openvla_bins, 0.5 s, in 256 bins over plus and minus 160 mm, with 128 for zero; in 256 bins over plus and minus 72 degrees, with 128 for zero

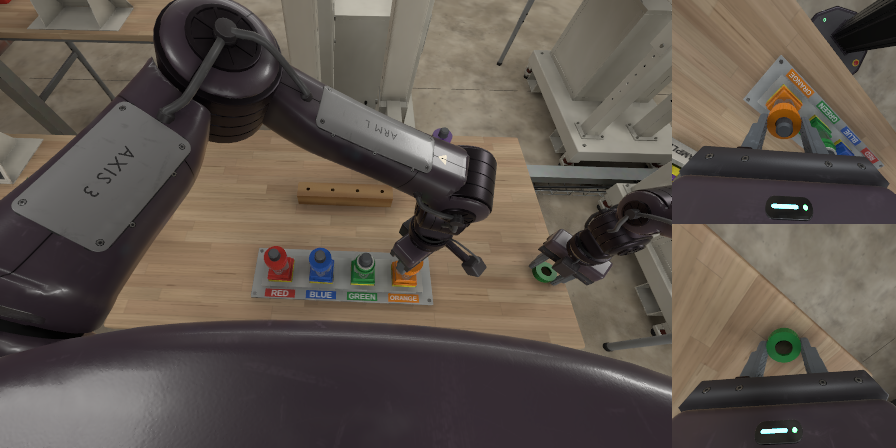R 497 113 708, 0 48 88, 68 65 -35, 46. L 156 76 618, 0 47 88, -80 52 -28, 45. Base. Head 2 62. Camera 695, 0 -47 -88

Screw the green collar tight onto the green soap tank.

128 128 128 128 128 128 75 128 128 129 128 151 171 74 128 128 128 128 128
